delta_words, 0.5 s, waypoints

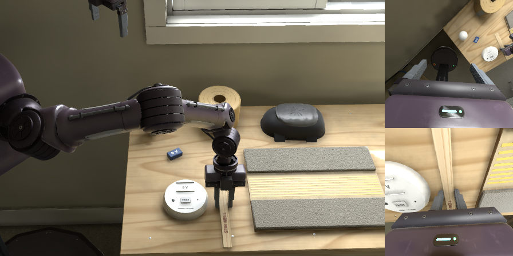R 101 1162 849, 1 97 -26, 100 0 3, 27. L -223 762 1163, 0 100 0, 73 0 -68, 110. Camera 1176, 1 71 70, 100 -1 0

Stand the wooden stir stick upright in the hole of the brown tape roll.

R left 1 up 16 away 1 tipaway 0 close 26 L right 1
